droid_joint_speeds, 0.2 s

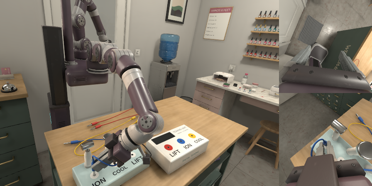R joints 92 85 -5 47 141 -79 -50, -98 -676 97, -61 32 -72, 44 90 3, 13. L joints 27 -13 24 137 33 23 150, 300 255 263, 28 -9 -96, 41 -89 21, 94. Torso joints 812. Base. Camera -213 -1046 499, 52 77 -36, 85 -53 9

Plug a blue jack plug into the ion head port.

[0.00, 0.17, 0.00, -0.15, 0.00, 0.01, 0.01, 1.00, -0.01, 0.00, 0.00, 0.00, 0.00, 0.00, 0.01, 0.00, 0.000, 0.000, 0.000, 0.00]
